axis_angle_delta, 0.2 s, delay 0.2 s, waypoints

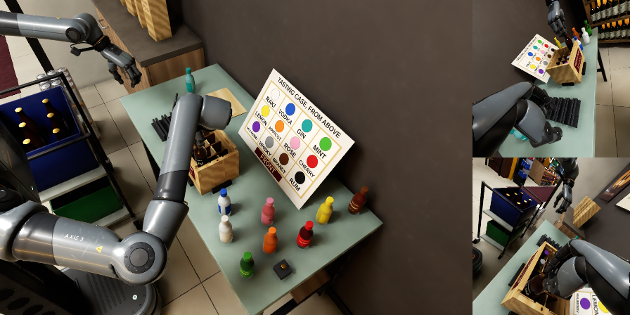R 565 -118 234, 1 2 -100, 8 100 2, 11, tips 17 33 123, 24 58 124, 6 61 124, -13 42 57. L 501 302 224, 0 0 -100, -67 75 0, 34, tips 17 -21 123, 26 -72 124, 6 -72 124, -13 -40 66. Base. Camera 314 -704 911, 35 53 -77, 83 -56 -1

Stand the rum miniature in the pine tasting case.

right position: -0.2 0.1 -5.7; rotation: 0.72 0.00 -0.69 0.1; gripper: 0.0; thumb: 0.2 1.8 -0.6; index: -0.1 -0.8 -0.3; middle: 0.0 -1.0 -0.4; ring: 0.0 0.0 0.1
left position: 0.0 0.0 0.0; rotation: 0.65 0.62 -0.44 0.3; gripper: 3.5; thumb: 0.0 0.0 0.0; index: 0.0 0.0 0.0; middle: 0.0 0.0 0.0; ring: 0.0 0.0 0.0
base: 0.0 0.0 0.0
